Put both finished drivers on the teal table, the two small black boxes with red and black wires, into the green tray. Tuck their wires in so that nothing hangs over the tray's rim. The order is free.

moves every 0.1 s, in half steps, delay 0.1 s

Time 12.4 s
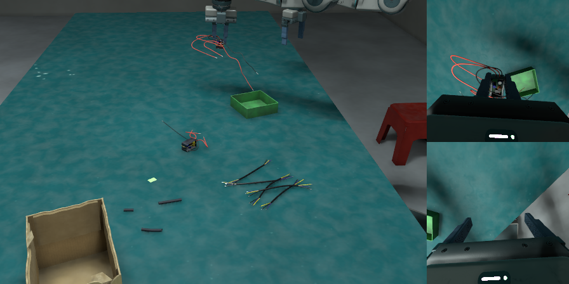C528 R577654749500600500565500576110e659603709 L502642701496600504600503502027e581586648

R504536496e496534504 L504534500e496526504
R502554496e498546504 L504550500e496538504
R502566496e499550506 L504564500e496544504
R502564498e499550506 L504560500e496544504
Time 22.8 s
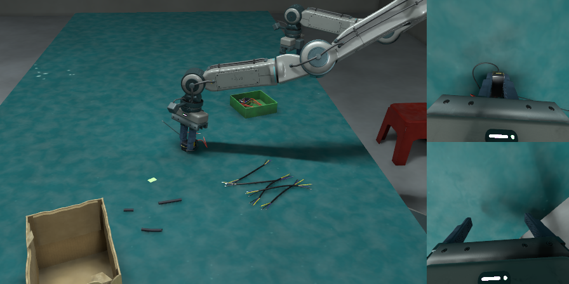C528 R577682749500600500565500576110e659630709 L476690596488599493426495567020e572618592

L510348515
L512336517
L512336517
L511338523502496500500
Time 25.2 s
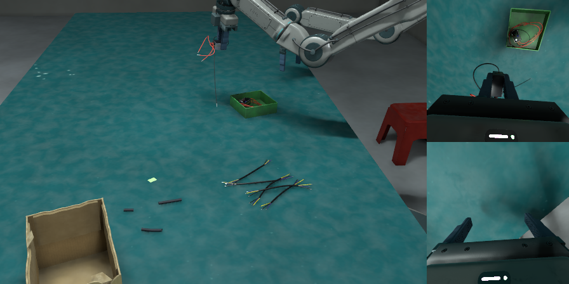C528 R577681749500600500565500576110e659630709 L505638682493599514555516418020e579622631

L544494610507386475500
L541494604506392477500
L532494575502422484500
hold
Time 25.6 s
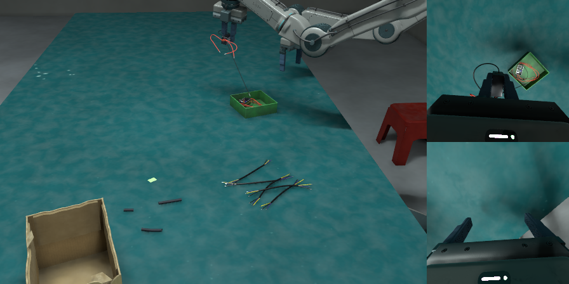C528 R577681749500600500565500576110e659630709 L511638700498599514593507465020e582618644

hold
hold
hold
hold
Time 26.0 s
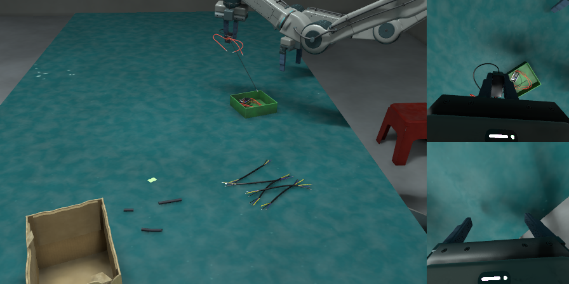C528 R577681749500600500565500576110e659630709 L512638701498599514596506471020e582618645

hold
hold
hold
hold
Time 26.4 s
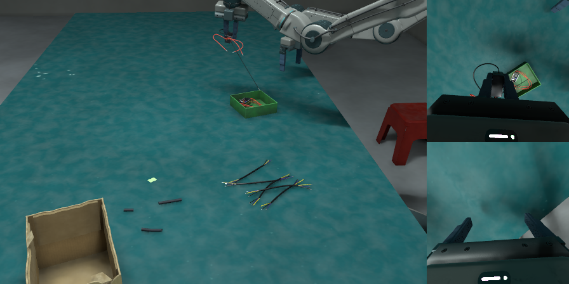C528 R577681749500600500565500576110e659630709 L512638701498599514596506471020e582618645

hold
hold
hold
hold
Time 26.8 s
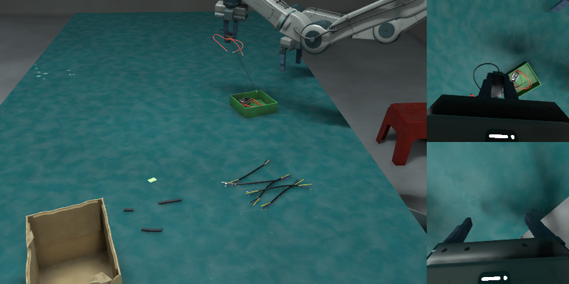C528 R577681749500600500565500576110e659630709 L512638701498599514596506471020e582618645

hold
hold
hold
hold
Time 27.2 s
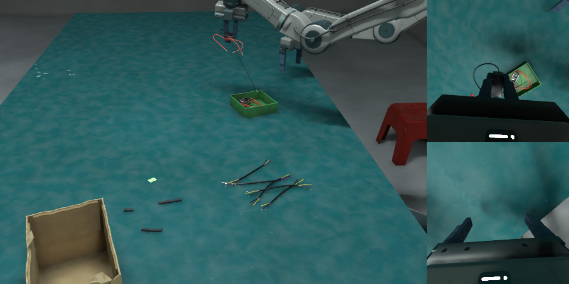C528 R577681749500600500565500576110e659630709 L512638701498599514596506471020e582618645

hold
hold
hold
hold
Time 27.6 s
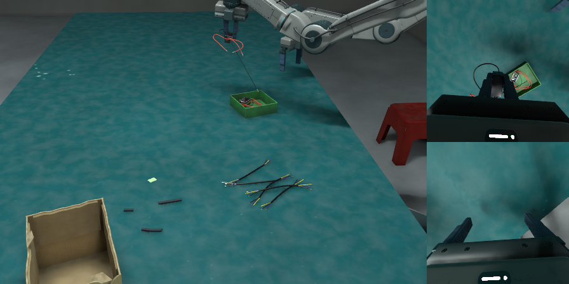C528 R577681749500600500565500576110e659630709 L512638701498599514596506471020e582618645

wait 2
L510536503498500500500
L517574504496500500500
L523608504494502503500
L520616502494504505500
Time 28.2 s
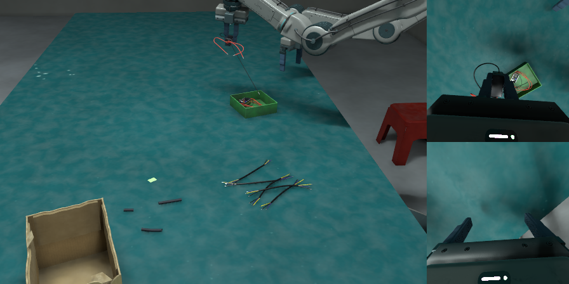C528 R577681749500600500565500576110e659630709 L514647702498599512595505471020e585622645

L516618500494506505500
L514616499494508505500
L532596495506516503500
L551572488518526500500
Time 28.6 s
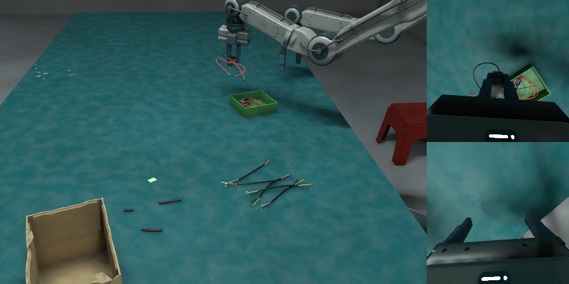C528 R577681749500600500565500576110e659630709 L516665702497599510594506467020e591630643

L571548482528536499500
L580532477532542497500
L581528469530546497500
L576528462524548497500
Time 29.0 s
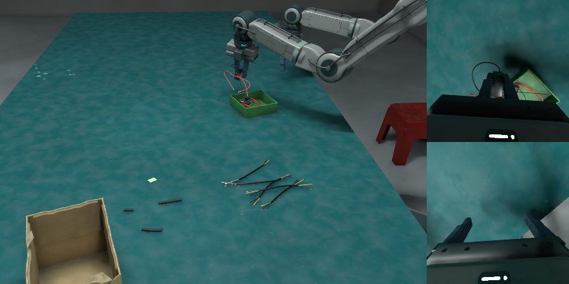C528 R577681749500600500565500576110e659630709 L526674699500597525586512450020e598643631

L567530449510552497500
L557530436496558498500
L545528429486568501500
L531526430483580506500
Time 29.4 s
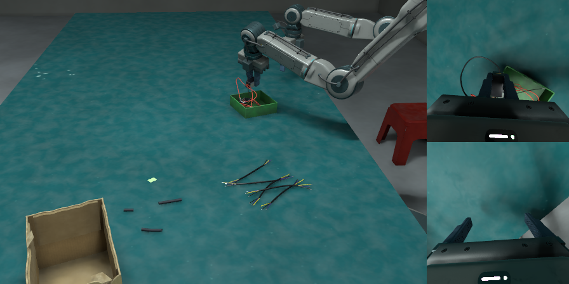C528 R577681749500600500565500576110e659630709 L537679690510595528567515427020e603649621

L511520438483590508500
L495514450483600510500
L481506458483604510500
L476504462485608510500
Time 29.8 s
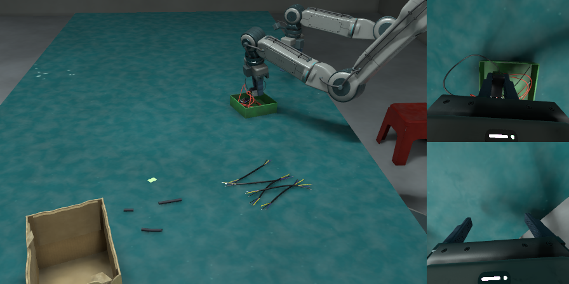C528 R577681749500600500565500576110e659630709 L538683679516598510513508401020e601648622

L472504465485608508500
L472502465487608505500
L478502466488608503500
L485500469492608503500
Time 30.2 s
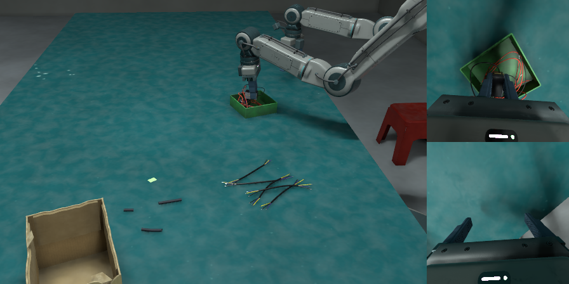C528 R577681749500600500565500576110e659630709 L533684673513599493453500412020e599645625

L491500473498610502500
L495500476502610500500
L498498478502610500500
L498498480502608500500
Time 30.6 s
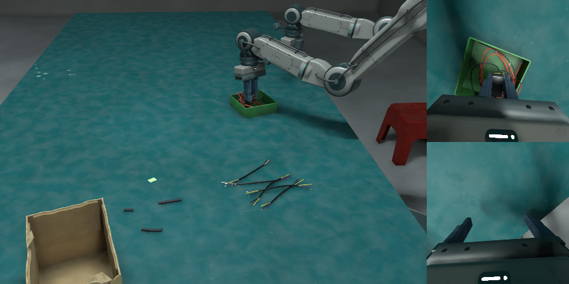C528 R577681749500600500565500576110e659630709 L531685669506599487410500457020e601647624

L498498482502608500500
L499500486504608502500
L503500494507608505500
L513504507509608509500
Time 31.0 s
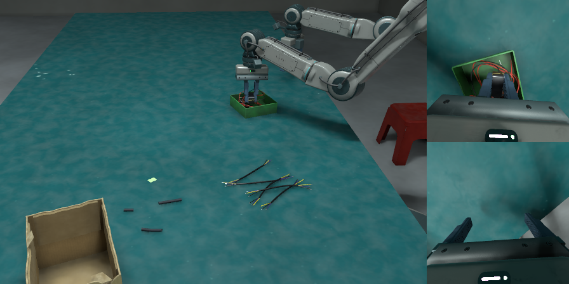C528 R577681749500600500565500576110e659630709 L531685667498599488400500510020e604650620

L529508529514606515500
L541514546514598517500
L538526540503576508500
L525534525490548497500
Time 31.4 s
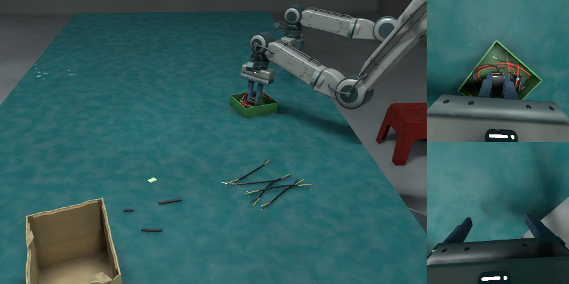C528 R577681748500600500565500576110e659630709 L536688672486599500427490567020e612655618

L511528511485524494500
hold
L502504502
hold
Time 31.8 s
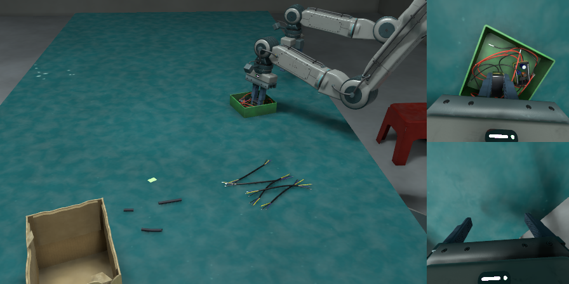C528 R577682749500600500565500576110e659630709 L537692674489599495434496575020e613655621

hold
hold
L502498502500500500510
L502498502500500500508
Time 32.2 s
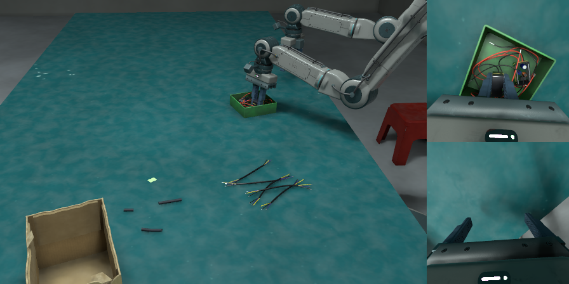C528 R577681748500600500565500576110e659630709 L537692674489599495434496575020e613655621

hold
L502498500
hold
hold
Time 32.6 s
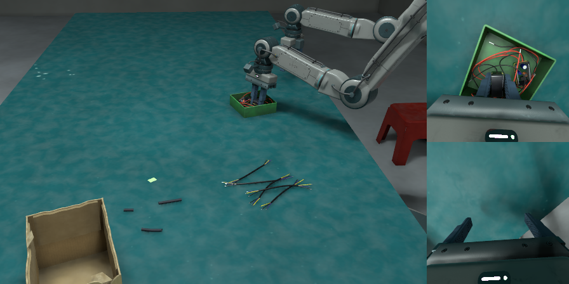C528 R577681749500600500565500576110e659630709 L537692674489599495434497575028e613655621

L502484500
L502462500
L502440500
L502426500
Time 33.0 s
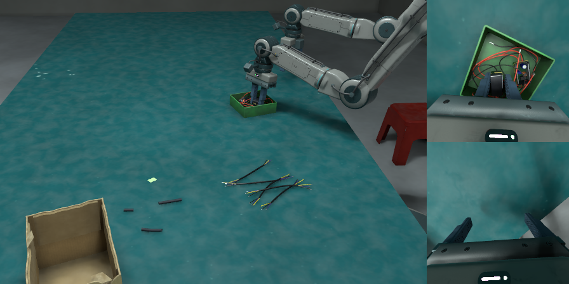C528 R577681749500600500565500576110e659630709 L537689674489599495434497575028e612654622

L500414500504502500524
L496396504508502501500
L491378507517502504540
L485366510523500506540
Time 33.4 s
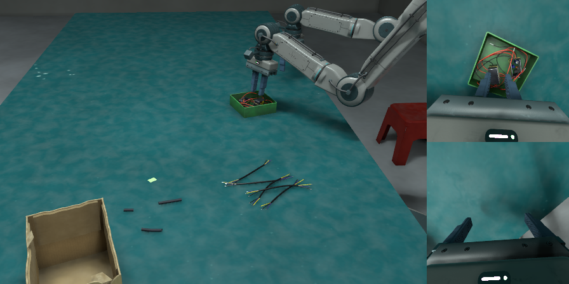C528 R577681749500600500565500576110e659630709 L536675674488599498435494575028e608652622

L487384507521500506540
L493422507514500502540
L500464504506500501540
L502486502502500500540
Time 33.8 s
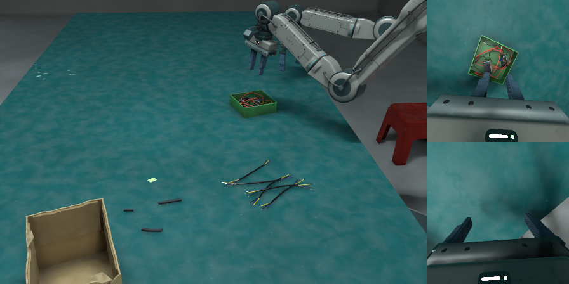C528 R577681748500600500565500576110e659630709 L534657675486599509435484574067e602649620

L502496502500500500523
hold
hold
hold
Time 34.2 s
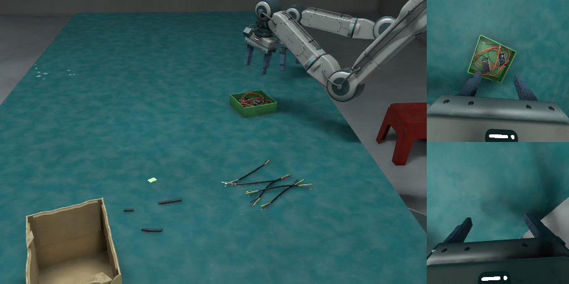C528 R577681749500600500565500576110e659630709 L534657676486599509435484574077e602648620

hold
hold
hold
L504496500
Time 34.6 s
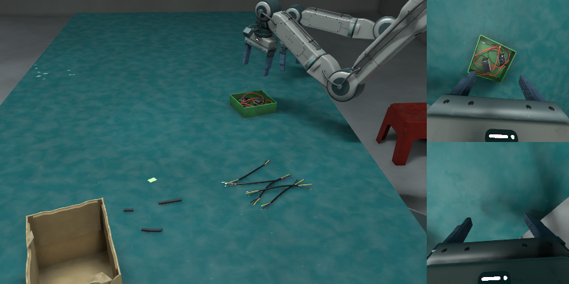C528 R577681749500600500565500576110e659630709 L534657676486599509435484574090e602648620

hold
hold
hold
hold
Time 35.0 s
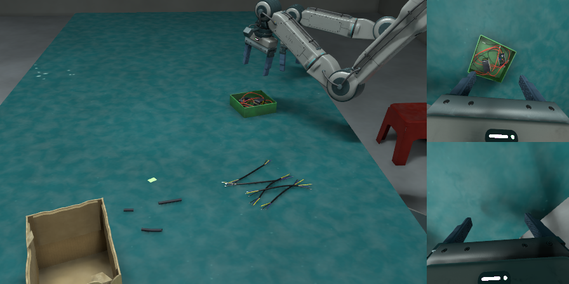C528 R577681749500600500565500576110e659630709 L534657676486599509435484574090e602648620

hold
hold
hold
hold
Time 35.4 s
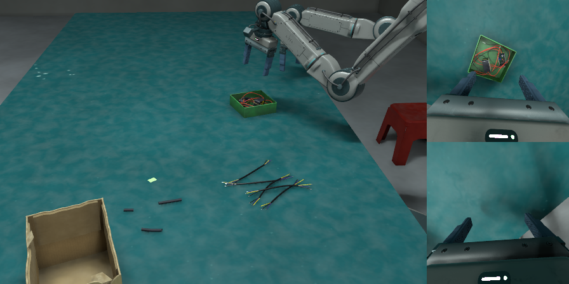C528 R577681749500600500565500576110e659630709 L534657676486599509435484574090e602648620

done
